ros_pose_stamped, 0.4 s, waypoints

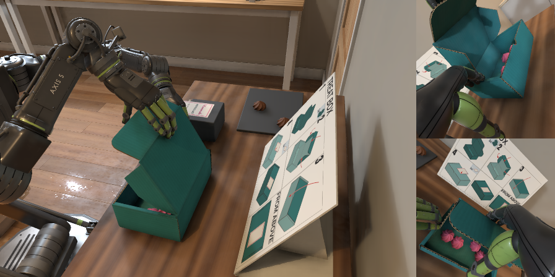R 560 -75 211, -3 1 -100, 98 -20 -3, 96, tips 15 -11 123, 21 106 124, 4 106 125, -13 105 121, -27 101 104. L 576 59 69, 23 -32 -92, -35 85 -39, 96, tips 15 12 123, 21 -106 124, 4 -106 125, -12 -107 122, -28 -104 102. Base. Camera 770 -661 636, -10 78 -62, 99 9 -5
right_pose: {position: {x: 0.5596, y: -0.0755, z: 0.2112}, orientation: {x: -0.776, y: -0.630, z: 0.008, w: 0.011}}
right_gripper: {position: 0.0960}
right_thumb: {thumb_x: 0.0150, thumb_y: -0.0108, thumb_z: 0.1235}
right_index: {index_x: 0.0212, index_y: 0.1055, index_z: 0.1243}
right_middle: {middle_x: 0.0041, middle_y: 0.1059, middle_z: 0.1249}
right_ring: {ring_x: -0.0126, ring_y: 0.1055, ring_z: 0.1212}
right_little: {little_x: -0.0273, little_y: 0.1011, little_z: 0.1040}
left_pose: {position: {x: 0.5760, y: 0.0593, z: 0.0693}, orientation: {x: -0.198, y: 0.959, z: -0.185, w: 0.080}}
left_gripper: {position: 0.0960}
left_thumb: {thumb_x: 0.0150, thumb_y: 0.0122, thumb_z: 0.1230}
left_index: {index_x: 0.0207, index_y: -0.1060, index_z: 0.1241}
left_middle: {middle_x: 0.0041, middle_y: -0.1057, middle_z: 0.1251}
left_ring: {ring_x: -0.0125, ring_y: -0.1070, ring_z: 0.1215}
left_little: {little_x: -0.0280, little_y: -0.1044, little_z: 0.1022}
base: {forward: 0.0000, left: 0.0000, turn_left: 0.000}

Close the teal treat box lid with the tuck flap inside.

right_pose: {position: {x: 0.5391, y: -0.0712, z: 0.1976}, orientation: {x: -0.772, y: -0.626, z: 0.074, w: 0.086}}
right_gripper: {position: 0.0889}
right_thumb: {thumb_x: 0.0150, thumb_y: -0.0038, thumb_z: 0.1255}
right_index: {index_x: 0.0212, index_y: 0.0995, index_z: 0.1263}
right_middle: {middle_x: 0.0041, middle_y: 0.1019, middle_z: 0.1259}
right_ring: {ring_x: -0.0126, ring_y: 0.0985, ring_z: 0.1212}
right_little: {little_x: -0.0283, little_y: 0.0981, little_z: 0.1050}
left_pose: {position: {x: 0.5736, y: 0.0624, z: 0.0523}, orientation: {x: -0.197, y: 0.965, z: -0.156, w: 0.067}}
left_gripper: {position: 0.0882}
left_thumb: {thumb_x: 0.0151, thumb_y: 0.0118, thumb_z: 0.1238}
left_index: {index_x: 0.0212, index_y: -0.1059, index_z: 0.1243}
left_middle: {middle_x: 0.0051, middle_y: -0.0809, middle_z: 0.1256}
left_ring: {ring_x: -0.0125, ring_y: -0.1072, ring_z: 0.1218}
left_little: {little_x: -0.0279, little_y: -0.1045, little_z: 0.1023}
